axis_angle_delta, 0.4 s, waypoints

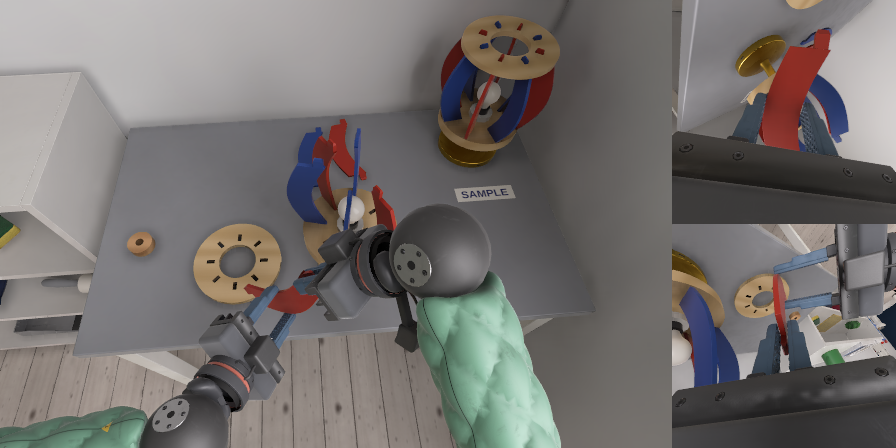R 562 127 228, -19 61 -77, -96 3 26, 10. L 529 165 143, 89 16 -42, 21 69 70, 41. Base. Camera 425 -6 697, 42 28 -86, 55 -84 0

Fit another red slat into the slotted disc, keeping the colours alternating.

right position: 0.0 0.0 0.0; gripper: 0.5
left position: 0.0 0.0 0.0; gripper: 3.5
base: 0.0 0.0 0.0
